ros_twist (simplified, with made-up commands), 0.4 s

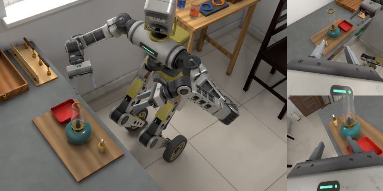R 479 -48 933, 34 80 -49, 89 -44 -9, 74. L 431 226 1036, 53 -62 -58, -84 -49 -23, 64. Base. Camera 1226 853 2197, -54 -41 -74, -67 73 9

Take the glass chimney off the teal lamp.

right_twist: {linear: {x: 0.119, y: 0.047, z: -0.028}, angular: {x: 0.04, y: -0.17, z: -0.32}}
right_gripper: {position: 0.074}
left_twist: {linear: {x: 0.169, y: -0.178, z: -0.026}, angular: {x: -0.23, y: 0.17, z: 0.51}}
left_gripper: {position: 0.061}
cmd_vel: {linear: {x: 0.000, y: 0.000}, angular: {z: 0.000}}
